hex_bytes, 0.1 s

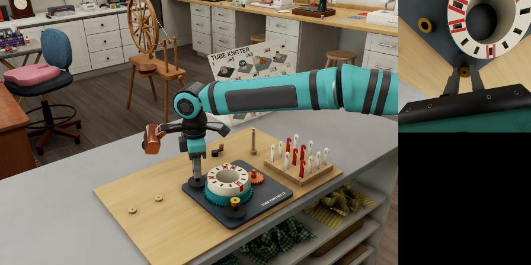R -36 600 903, 0 100 0, 14 0 -99, 23. Camera 674, -2 46 89, 100 5 0

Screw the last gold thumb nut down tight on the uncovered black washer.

7FD7FC8017FF7FFAA6D5C
